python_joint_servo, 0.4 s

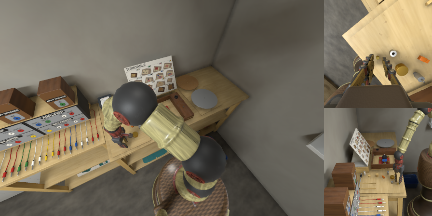R joints -36 12 40 98 0 30 -25, 431 286 51, -1 -1 -100, 87 -49 0, 28. Torso joints 277. Base. Camera 44 165 899, 54 -24 -80, -41 -91 0
arm.servo_j([-0.621, 0.214, 0.697, 1.716, -0.007, 0.521, -0.431])
arm.gripper.move(0.028)
torso.move(0.277)
base.move(0.000, 0.000, 0.000)

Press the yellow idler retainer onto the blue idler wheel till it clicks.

arm.servo_j([-0.621, 0.225, 0.707, 1.712, 0.002, 0.496, -0.448])
